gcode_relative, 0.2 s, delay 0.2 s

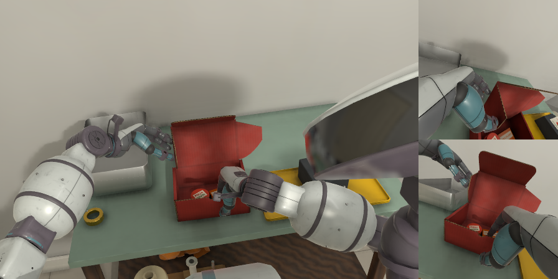R 708 117 70, 21 28 -94, 98 -6 20, 27, tips 22 25 154, 22 92 155, 9 53 92. L 848 252 178, -7 -82 -57, -99 -1 14, 60, tips 21 -17 153, 30 -97 154, 6 -97 154. Base. Camera -79 212 883, 80 -7 -60, -14 -99 -7

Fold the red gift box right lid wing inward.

T1 G91 G1 X0.4 Y-1.1 Z18.2 A0.0 B0.0 C0.0 S27.3
T2 G91 G1 X-36.2 Y8.0 Z-2.9 A6.0 B-2.1 C-0.1 S44.8
T2 M100 (thumb) 0.1 2.7 0.0
T2 M100 (index) 0.0 -1.4 0.0
T2 M100 (middle) 0.0 0.2 0.0
